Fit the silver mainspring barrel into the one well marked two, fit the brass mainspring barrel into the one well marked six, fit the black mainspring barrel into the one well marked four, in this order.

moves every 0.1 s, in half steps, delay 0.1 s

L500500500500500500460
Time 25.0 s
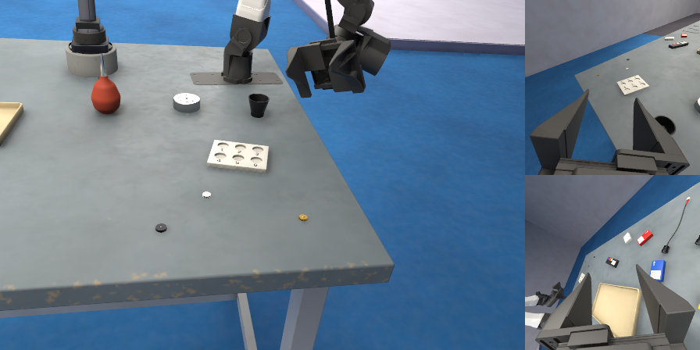C533 R351559380576527441440563451075 L525563430470528409417539539075

L498500497502504499460
L494500492506508498460
L490502483510516497476
L480508475515524497500
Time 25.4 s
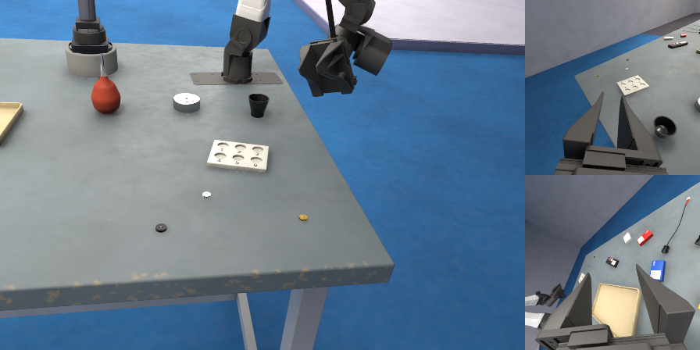C533 R351559380576527441440563451075 L525563429468529410418540542023

L474512467520532498500
L468512459525538497500
L464512450528544495500
L460514445530546493500
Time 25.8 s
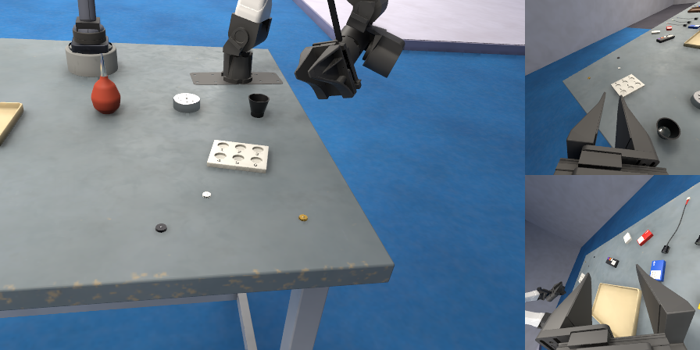C533 R351559380576527441440563451075 L521563423454536419429540558023

L458516442531546492500
L457518440533544491500
L458518439535542487500
L458518442534540485500
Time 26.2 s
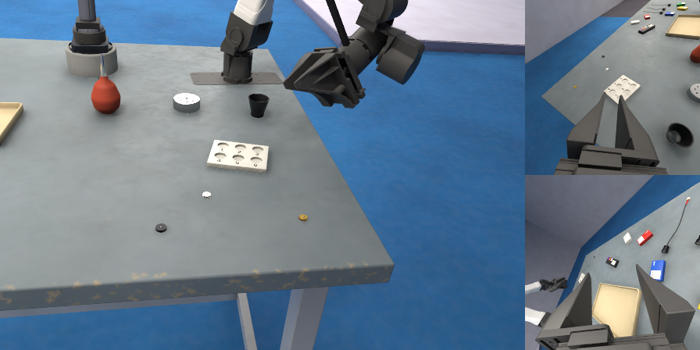C533 R351559380576527441440563451075 L515564412439547437448537577023

L459520443534536483500
L456522443535534480500
L456524443534532478500
L457524444534528478500
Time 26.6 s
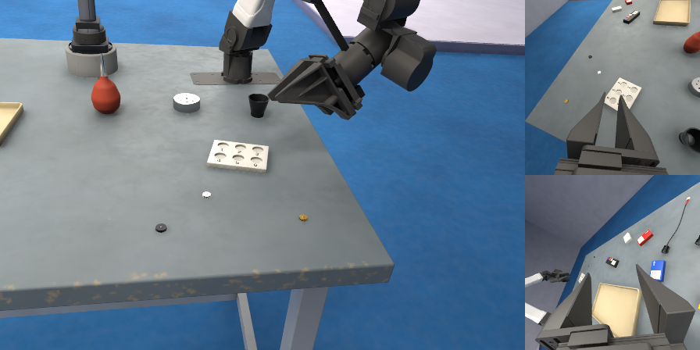C533 R351559380576527441440563451075 L509566401434560455468532589023

L459526446532526477500
L458526449531522475500
L457528447530520473500
L458528449527518473500
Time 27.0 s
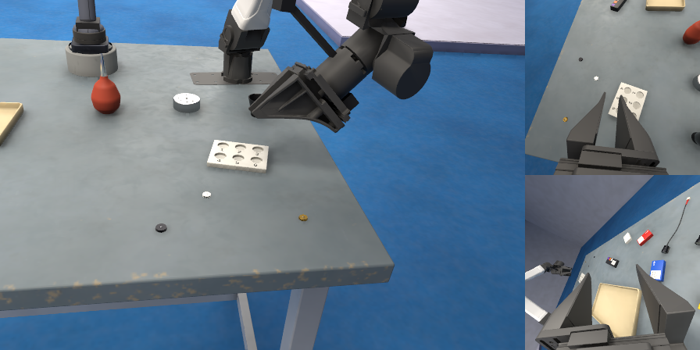C533 R351559380576527441440563451075 L502568391436571470484526595023

L463530448526516474500
L464530447523512474500
L468532449522510472500
L470532455520508473500
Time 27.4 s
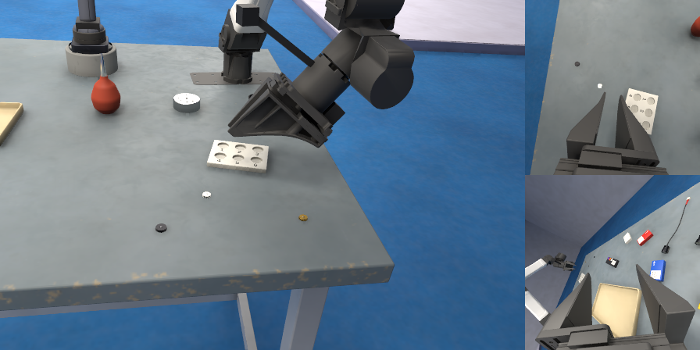C533 R351559380576527441440563451075 L496571383442579481495520598023

L475534459518506474500
L478536466518504477500
L483538473519502479500
L488538479518500480500
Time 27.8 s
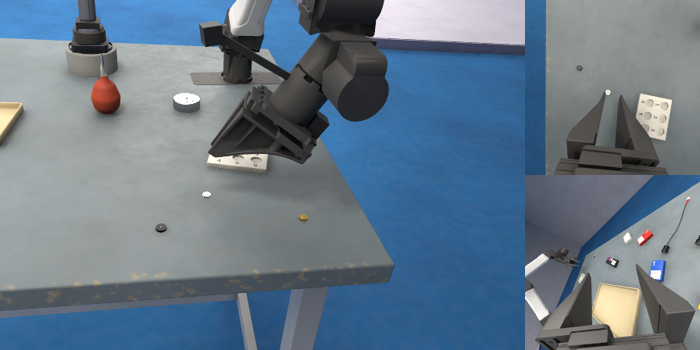C533 R351559380576527441440563451075 L490575375451587488503515599023

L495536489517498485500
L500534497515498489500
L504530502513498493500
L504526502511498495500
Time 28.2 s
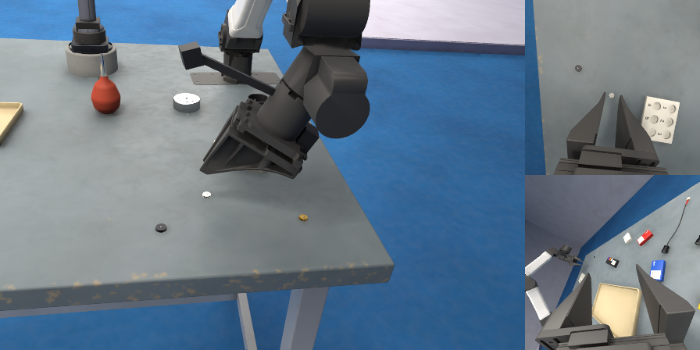C533 R351559380576527441440563451075 L489580373456590493504509600023

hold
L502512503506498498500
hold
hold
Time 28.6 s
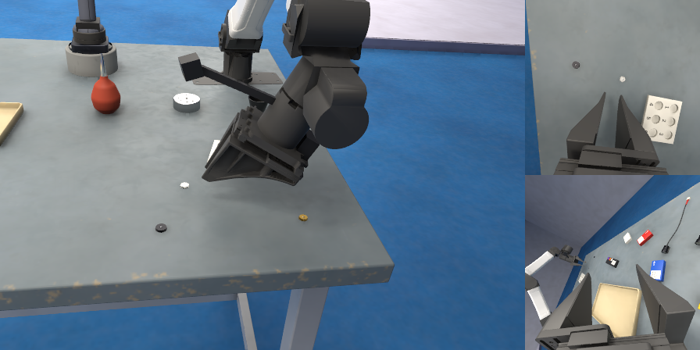C533 R351559380576527441440563451075 L489581372457590495504507600023

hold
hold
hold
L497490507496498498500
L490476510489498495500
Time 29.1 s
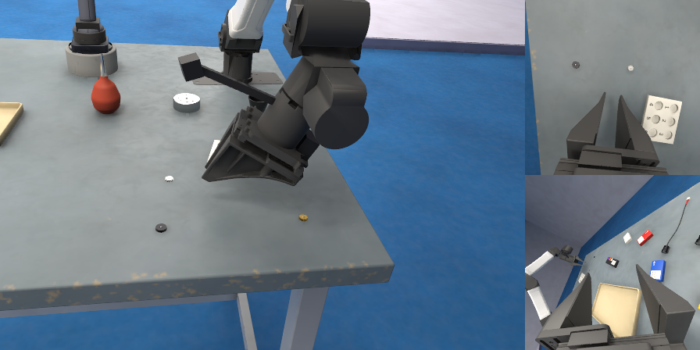C533 R351559380576527441440563451075 L489581373457590495504507600023

L465474523485504493500
L439486529484510495500
L428514527492516496500
L434534521500514497500
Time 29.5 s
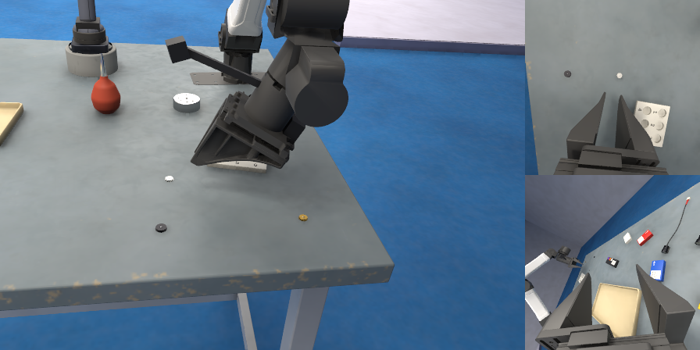C533 R351559380576527441440563451075 L482579379457590494508510599023

L457540506503510498500
L477538502506506498500
L494532499
L500520497
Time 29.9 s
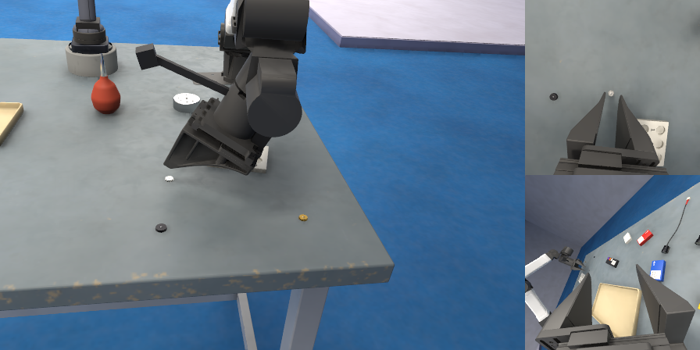C533 R351559380576527441440563451075 L476583380457590498513508599023

hold
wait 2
L495512496500500497500
L489520495503502498500
L488528497
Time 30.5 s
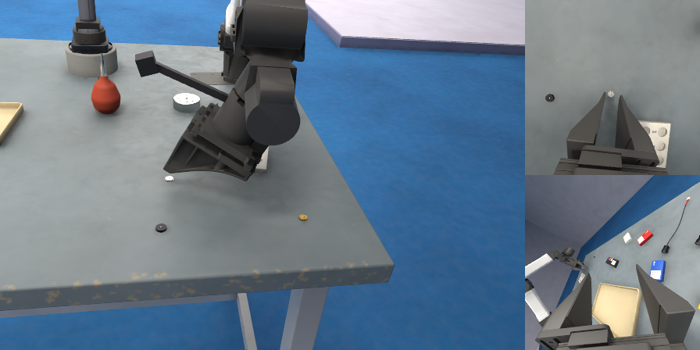C533 R351559380576527441440563451075 L475585380457590500514507599023

L489530495506502498500
L495526496
L499522496
L502514496
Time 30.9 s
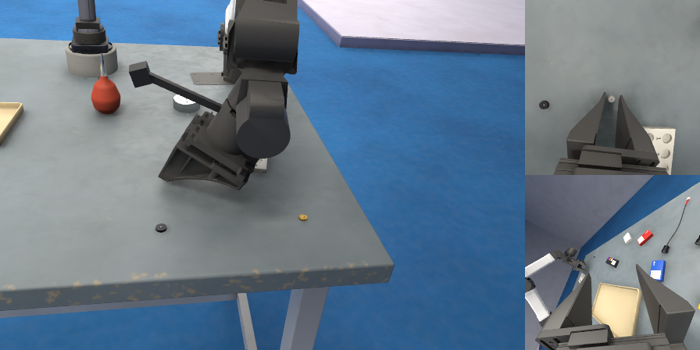C533 R351559380576527441440563451075 L473589380457590503516505599023

hold
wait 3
L502500496
L502496496
L504498495
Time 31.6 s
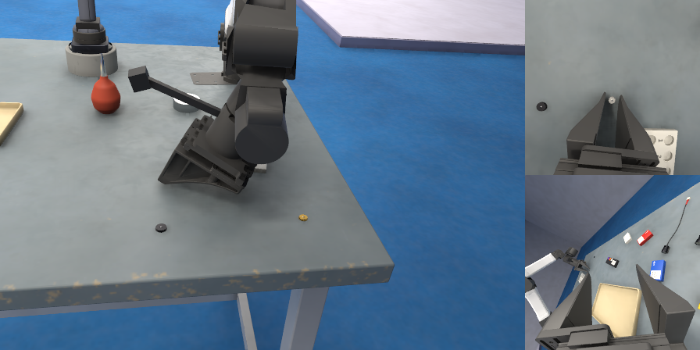C533 R351559380576527441440563451075 L473589380457590503516504599023

L505502496
L504508499
L504512499503498498500
hold
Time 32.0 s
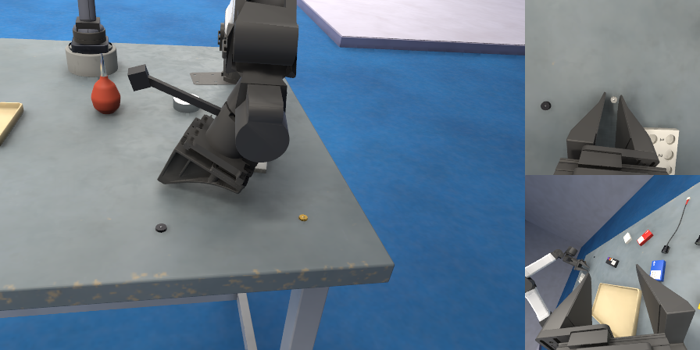C533 R351559380576527441440563451075 L473589380457590502516505599023

L503510500
hold
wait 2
L503506500502498499497
hold
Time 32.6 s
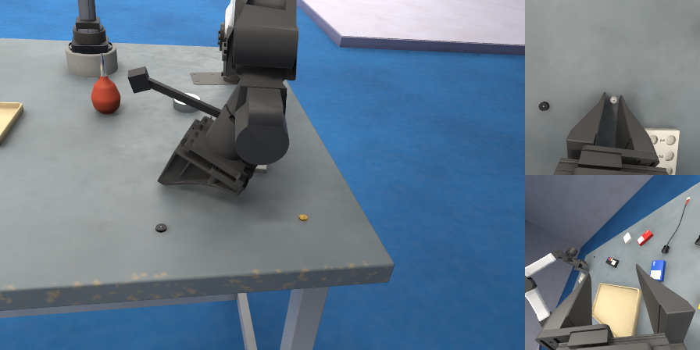C533 R351559380576527441440563451075 L473589380457590503515504599023

hold
L503506500503498498497
hold
L503506500503500498497
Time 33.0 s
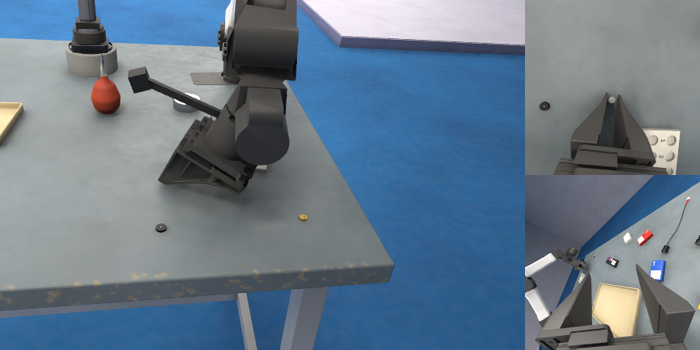C533 R351559380576527441440563451075 L473589379457590502515505599017

hold
L504506502503500498497
hold
L504506502500500497497
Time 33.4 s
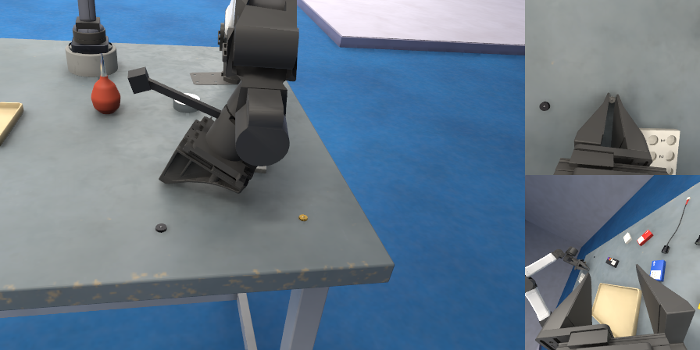C533 R351559380576527441440563451075 L473589379457590503515504599011

hold
hold
L504508502
hold
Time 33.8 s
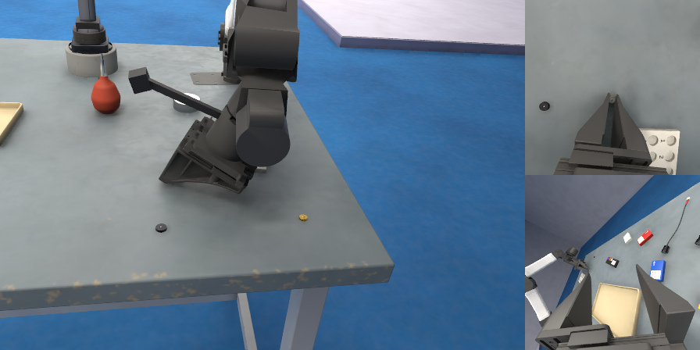C533 R351559380576527441440563451075 L473589379456590503515504599011

hold
L508492504494500495500
L514474512488500494500
L530456528481498491500
L544444544477494492500
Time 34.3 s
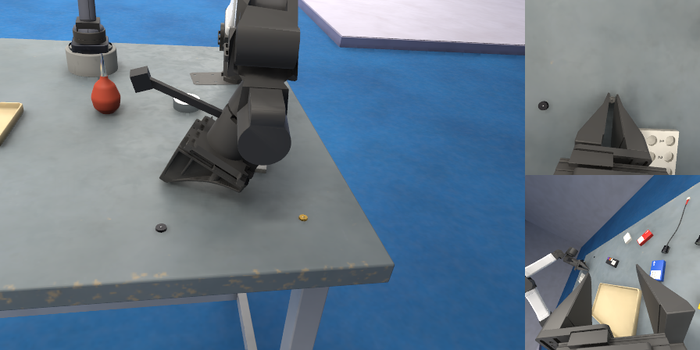C533 R351559380576527441440563451075 L474587381457590501515506599011

L568454564477488492500
L583472578483484493500
L590490580487480492500
L589502576491478494500
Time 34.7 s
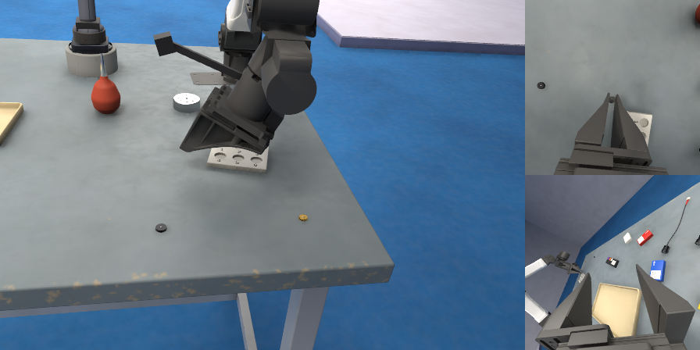C533 R351559380576527441440563451075 L482580390458591492509512599011

L578514564496478495500
L562522552500480497500
L541528532504486499500
L525528517506492501500
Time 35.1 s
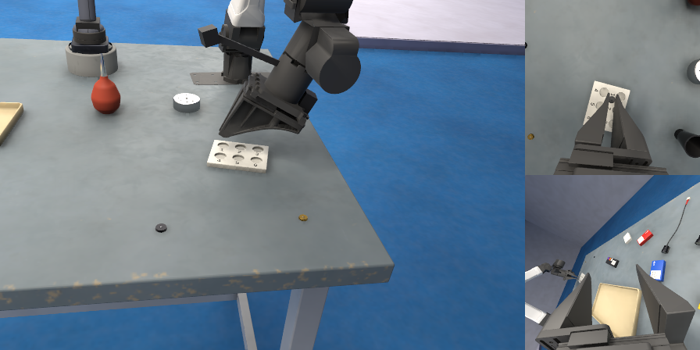C533 R351559380576527441440563451075 L494582402461591487494512599011

L514522502
hold
L503508498502502499500
hold
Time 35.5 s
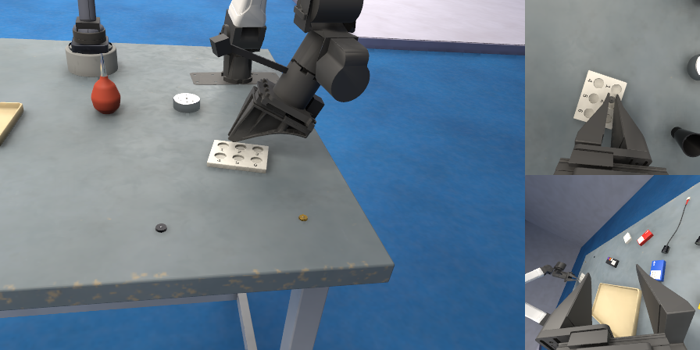C533 R351559380576527441440563451075 L496585404460591488491509599011

hold
hold
hold
L510504507
L517504510499500498500
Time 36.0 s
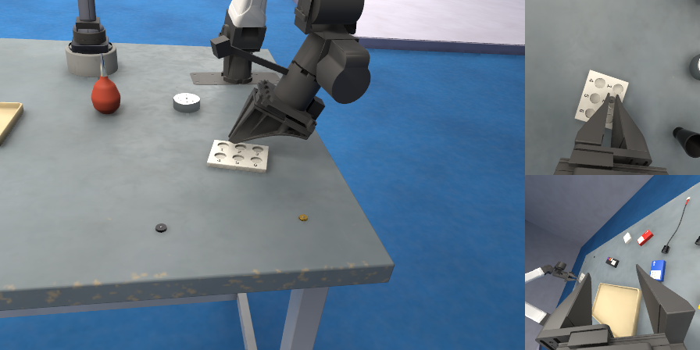C533 R351559380576527441440563451075 L497585403460591488491509599011

L517504510
L511504509
hold
hold
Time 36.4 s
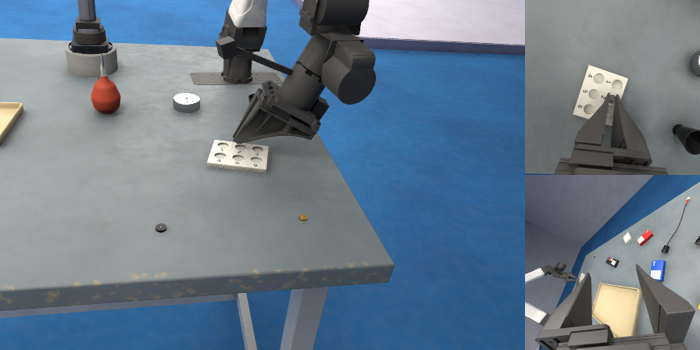C533 R351559380576527441440563451075 L499585405460591488491510599011

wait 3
L504508502502502499500
L504514502504502499500
L505518504506502501500
L505518504
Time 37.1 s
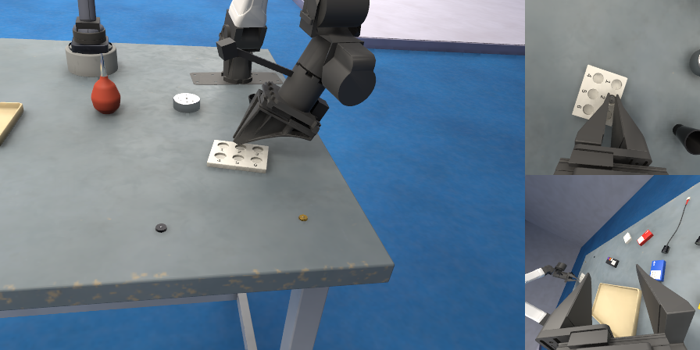C533 R351559380576527441440563451075 L499586405460591489491508599011

hold
L504508502
hold
hold
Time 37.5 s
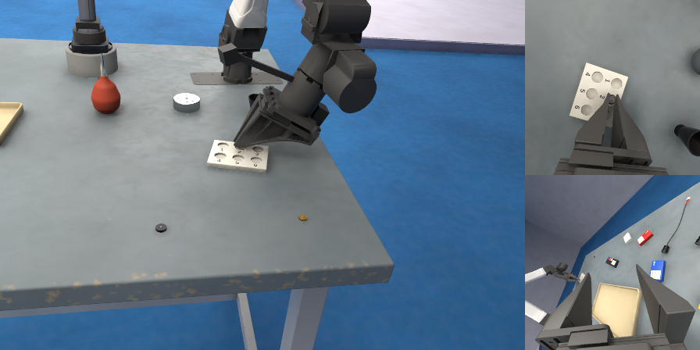C533 R351559380576527441440563451075 L499588405459591490491507599011

L503504500
hold
hold
L503504500502500499505
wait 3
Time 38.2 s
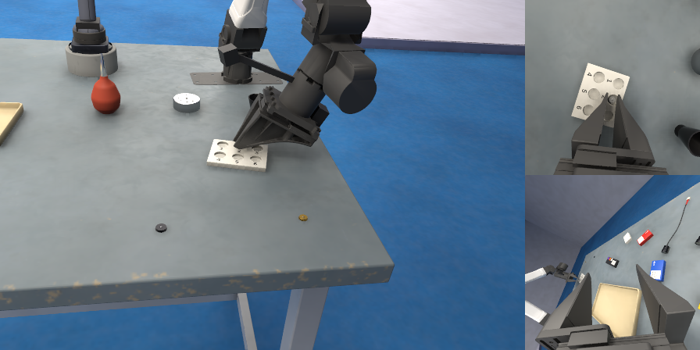C533 R351559380576527441440563451075 L499588405459591490491507599016

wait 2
L504486499500496497500
L509470491499492496500
L523458466498484497500
L539456437499478496500
L553468410503474498500
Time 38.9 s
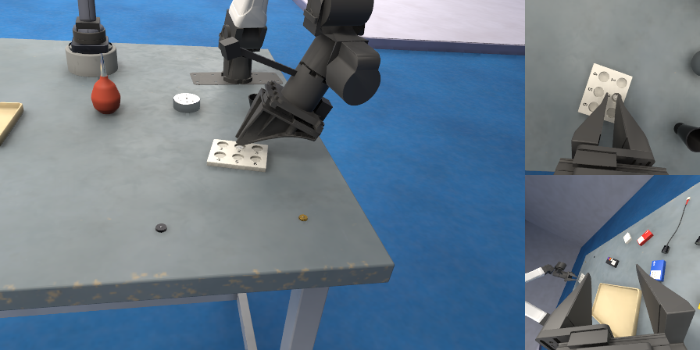C533 R351559380576527441440563451075 L501583401461591486487510599016

L562482391508470501500
L569496384510470503500
L572502384511470505500
L568508392508472504500
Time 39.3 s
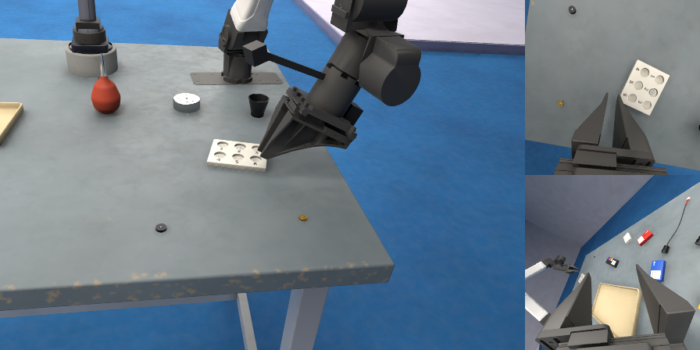C533 R351559380576527441440563451075 L510580384464591480477511597016

L560510402507474503500
L547516422504480502500
L539520437503486500500
L526526461504492502500
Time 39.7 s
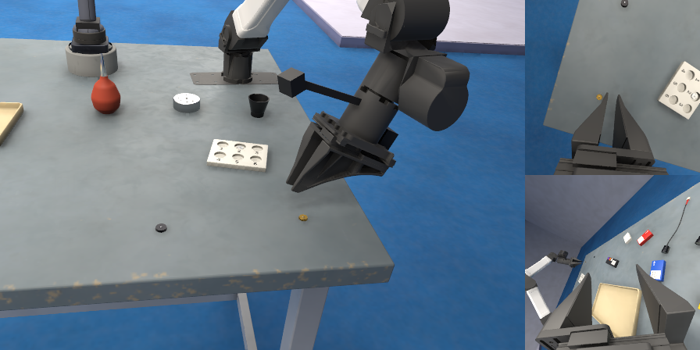C533 R351559380576527441440563451075 L521582367466591475466513593016

L516528478
L508522494
L503516500507498503500
hold
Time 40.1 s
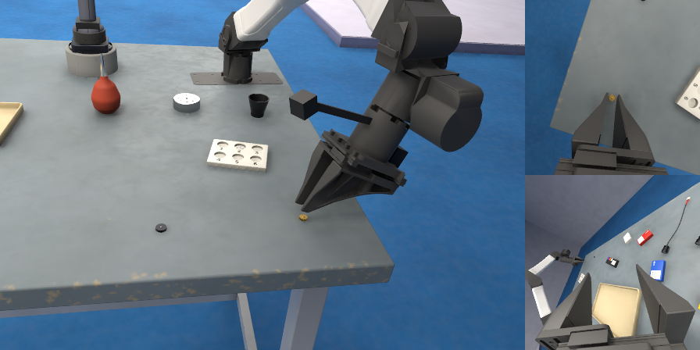C533 R351559380576527441440563451075 L523585364466591476465512593016

hold
hold
hold
hold
hold
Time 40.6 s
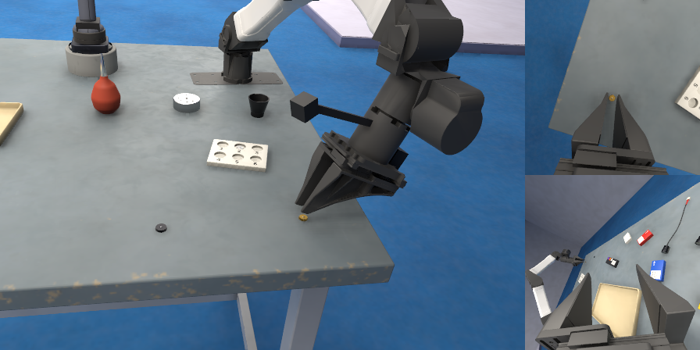C533 R351559380576527441440563451075 L523585364466591476465511593016

L500512503504498502507
L501518504
L500524503507498503500
L500526503507498503500
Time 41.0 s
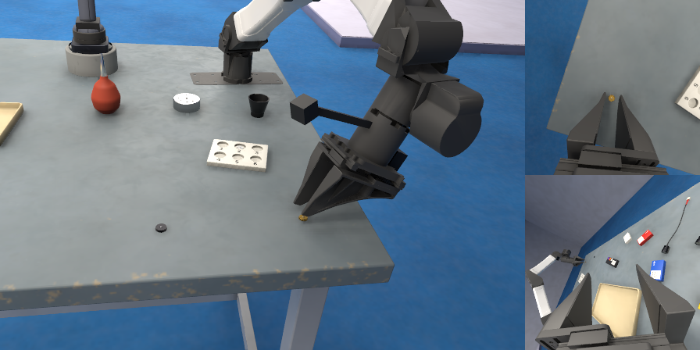C533 R351559380576527441440563451075 L523587364465591477465509593023

L500524500
L500518500
L500512500504498502500
hold
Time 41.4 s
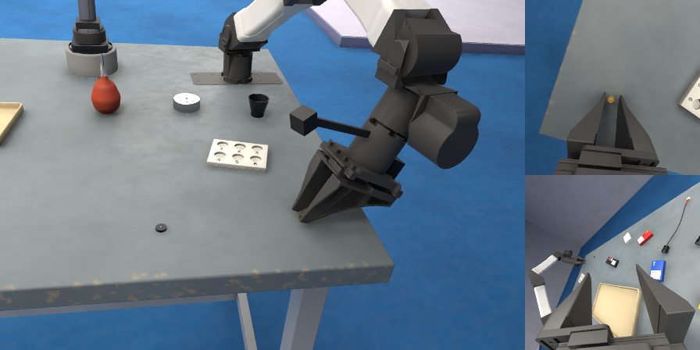C533 R351559380576527441440563451075 L522589364464591479465508593023

hold
hold
L503508500
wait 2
L503508500502498499497
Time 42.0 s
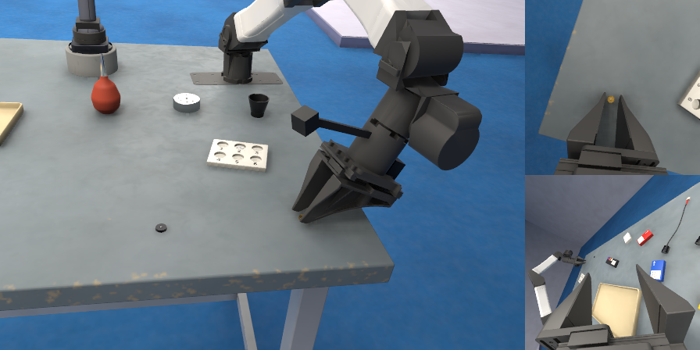C533 R351559380576527441440563451075 L522589364464591479464507593023

hold
L503508500502498499497
L503508500
L504508499500498497497
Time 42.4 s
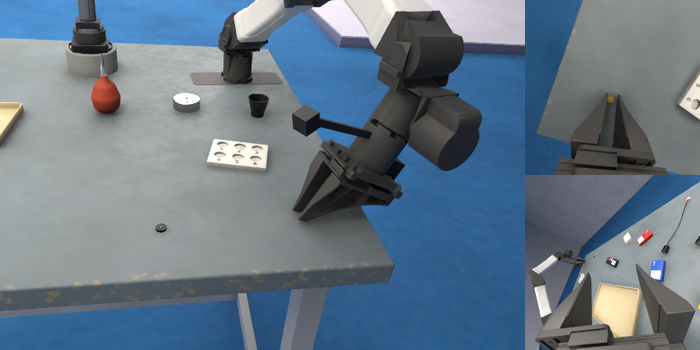C533 R351559380576527441440563451075 L522589365463591479464506593017

hold
L506508498502498496497
hold
L506508498501498494497
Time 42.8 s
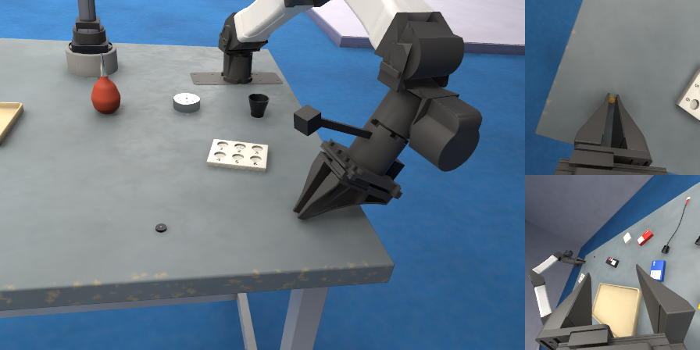C533 R351559380576527441440563451075 L522589365463590479464506593011

hold
L504508499
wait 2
L502490503497502492500
L499472513491502491500
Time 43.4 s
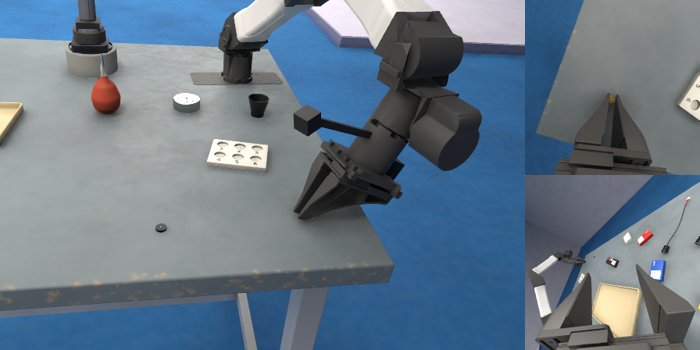C533 R351559380576527441440563451075 L522589365462590479464507593011

L487450537487504489500
L473434562485506489500
L456444586485508489500
L443466603489508491500
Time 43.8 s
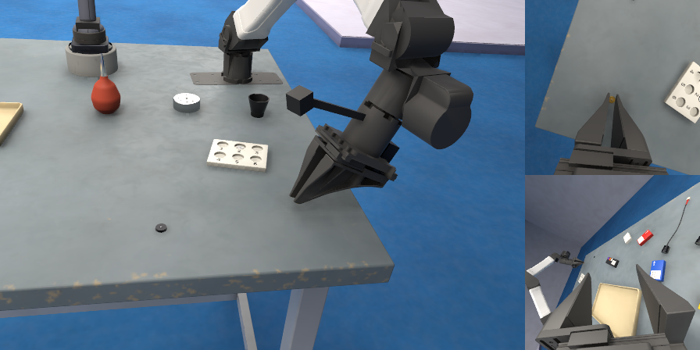C533 R351559380576527441440563451075 L519582371464590477465510593011

L442488608491508494500
L446504603494508495500
L456514586498506497500
L468522568502506499500
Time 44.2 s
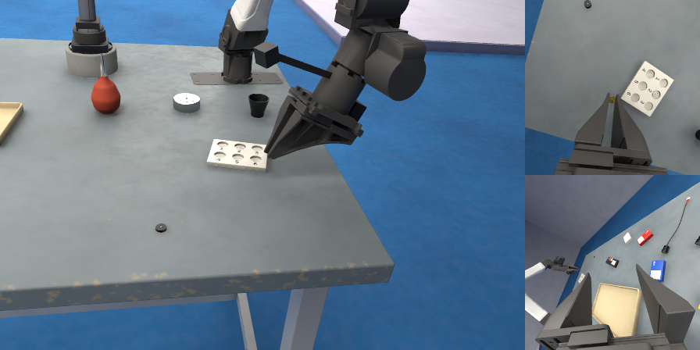C533 R351559380576527441440563451075 L509579390464591477467511594011

L480528541503504500500
L491532521506502501500
L499524506503502500500
hold
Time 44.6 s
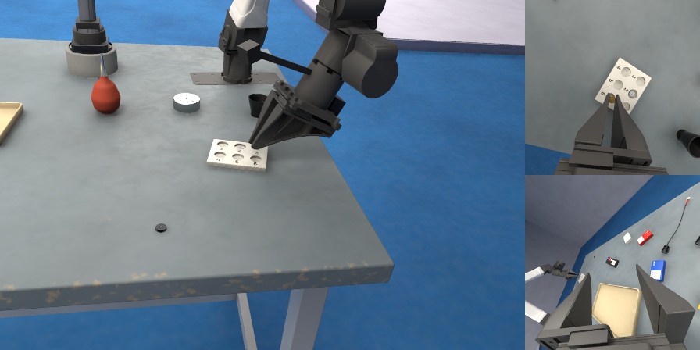C533 R351559380576527441440563451075 L505583397462591481468507595011

hold
hold
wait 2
L502502499
hold
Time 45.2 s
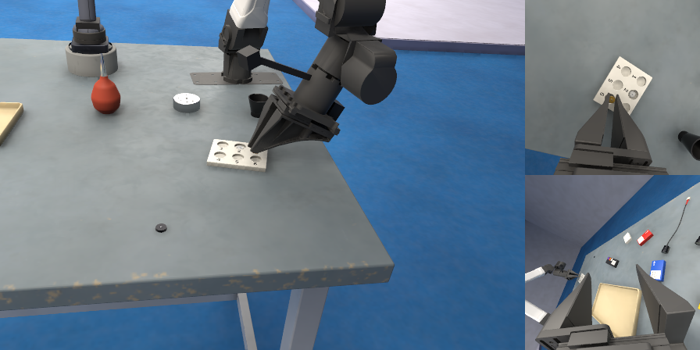C533 R351559380576527441440563451075 L505584397462591481468506595011

hold
L503510498500502500500
L504516495503502500500
L504520495
L505518494503502500500
hold
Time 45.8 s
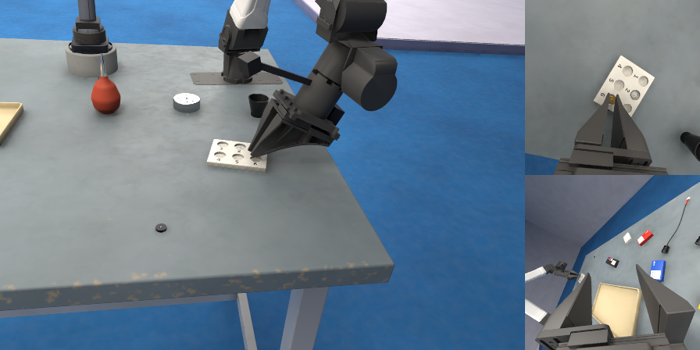C533 R351559380576527441440563451075 L505586397461591483468505595011

hold
hold
hold
hold
L502502499499502498506
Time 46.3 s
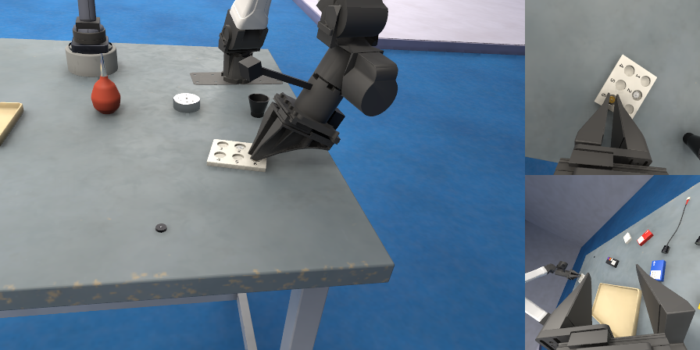C533 R351559380576527441440563451075 L506587396461591483468504595011

hold
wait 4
L500486497499496498500
L496470491498494497500
L476456463495496496500
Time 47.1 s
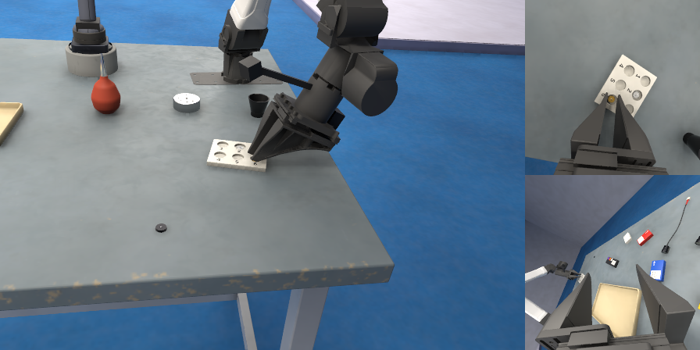C533 R351559380576527441440563451075 L505586396461591483468505595017

L454454432495498496500
L437466402499502498500
L428484384504502499500
L421498377508500501500
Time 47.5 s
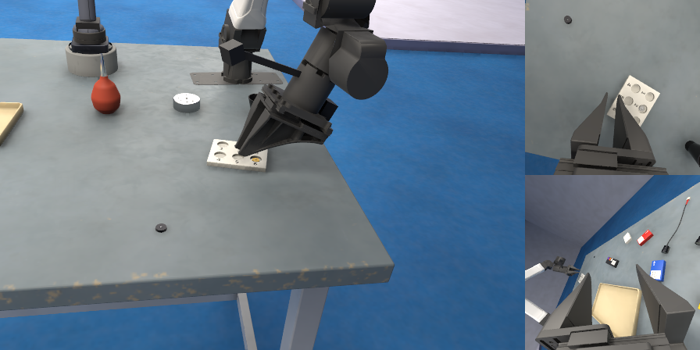C533 R351559380576527441440563451075 L497580383462590479472510595017

L415506379508498501500
L415508386508496501500
L419512398506496501500
L431516412503498500500
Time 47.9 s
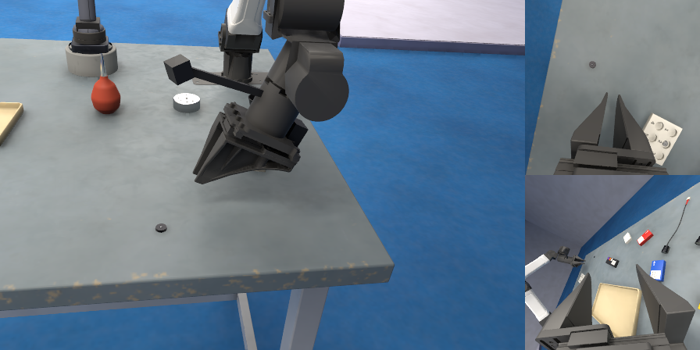C533 R351559380576527441440563451075 L486580366461590480474511596017

L445520431502502499500
L466528453
L483534473506500498500
L494530492
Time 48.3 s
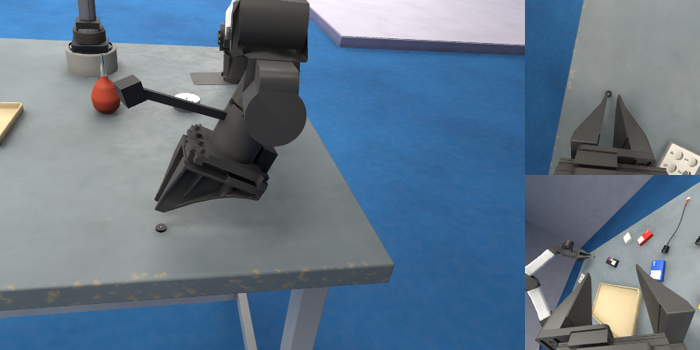C533 R351559380576527441440563451075 L477582354461589479476512596017

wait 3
L503506500
hold
hold
L504514499507498500506
